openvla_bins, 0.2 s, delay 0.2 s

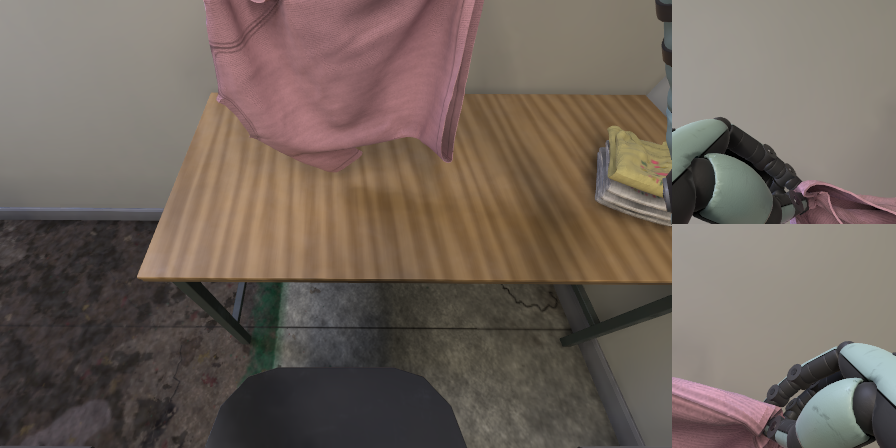R 155 -320 343, -38 7 92, -1 -100 7, 0, tips 12 38 102, 22 45 104, 4 47 104. L -145 -319 339, 37 6 93, 0 100 -7, 0, tips 14 -37 103, 18 -48 106, 4 -43 104. Base. Head 0 52. Camera 615, 0 -56 -83

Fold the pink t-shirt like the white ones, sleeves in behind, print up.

129 128 128 128 128 128 0 128 128 128 128 128 128 128 128 128 129 128 128 128 128 128 0 128 128 128 128 128 128 128 128 128 94 99 128 128 128
